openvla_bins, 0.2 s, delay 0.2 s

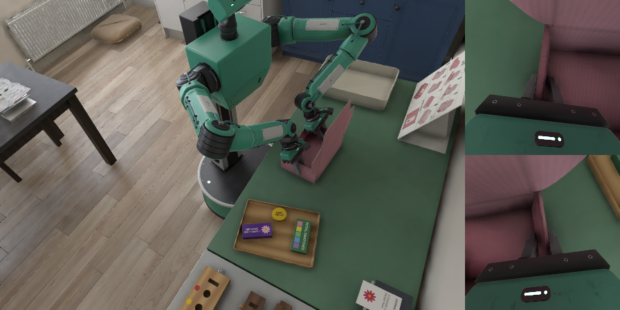R 285 57 1331, 41 76 50, -61 64 -48, 25. L 425 -86 1453, 56 66 50, -60 74 -31, 24. Base. Camera 1135, -11 -63 -77

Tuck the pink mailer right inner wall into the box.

126 131 130 116 130 127 34 128 128 128 128 128 128 56 128 128 128
